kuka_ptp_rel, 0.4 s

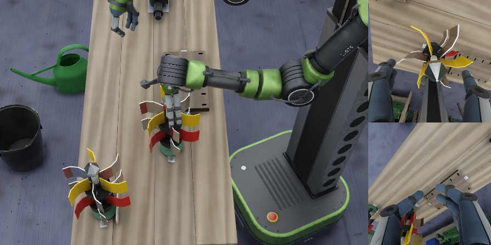R joints 29 14 93 35 -87 127, 543 -401 267, -4 6 -100, -86 -50 0, 23, tips 0 -21 145, 12 20 147, -12 20 147. L joints -23 20 86 38 -96 108, 530 -45 274, 0 2 -100, -22 -98 -2, 126, tips 0 75 146, 12 -74 147, -12 -74 147. Torso joints 840. Base. Camera 873 844 1543, -23 -52 -82, -91 41 -1

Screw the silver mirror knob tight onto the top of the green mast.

R: GRIP(23.8)
L: PTP_REL {A1 0.30, A2 -3.98, A3 5.58, A4 -4.30, A5 7.98, A6 13.53}
